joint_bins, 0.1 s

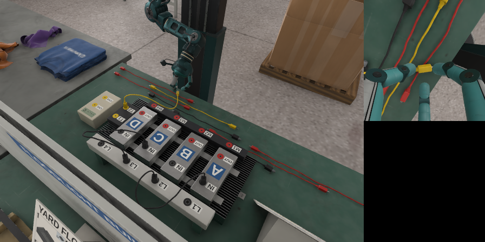R joints -80 -34 121 -46 -88 -99, 186 60 52, 8 -15 -99, -100 2 -9, 33, tips 0 -25 152, 21 12 153, -21 12 153. Torso joints 811. Base. Camera 917 548 769, -57 -36 -74, -55 83 3

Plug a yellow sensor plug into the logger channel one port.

127 123 126 126 138 136 56 128 128 128 128 128 128 128 128 128 128 128 128 128
